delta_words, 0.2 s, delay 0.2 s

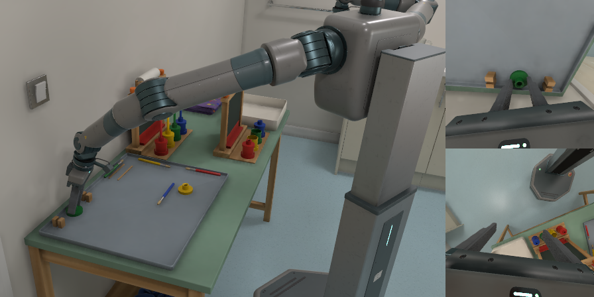R 502 481 1860, 0 100 1, -77 0 -64, 128. L -456 880 1234, -26 96 2, -4 1 -100, 40. Base. Camera 1671, 3 46 89, 100 -6 0

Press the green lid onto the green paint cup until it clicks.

R right 0 tipaway 0 L away 1 tipaway 0 close 40 B500500500
